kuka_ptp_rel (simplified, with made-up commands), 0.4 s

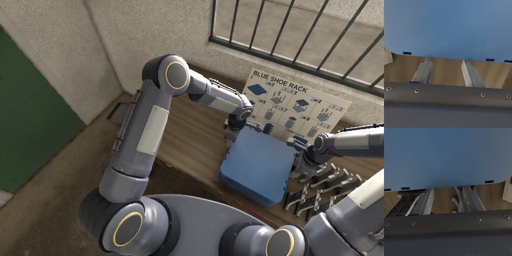R joints 21 38 -4 112 -31 25 -69, 397 -332 106, 1 5 -100, 95 -30 0, 50. L joints -18 70 17 80 -44 49 -48, 479 -69 108, -2 -4 -100, -96 30 0, 50. Torso joints 574. Base. Camera 42 14 835, 53 12 -84, 22 -98 0

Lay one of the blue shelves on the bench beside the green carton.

R: PTP_REL {A1 -0.22, A2 -2.04, A3 0.76, A4 0.35, A5 0.56, A6 1.88, A7 -0.25}
L: PTP_REL {A1 -0.32, A2 -1.51, A3 0.61, A4 0.29, A5 0.68, A6 1.33, A7 -0.14}
L: GRIP(49.7)
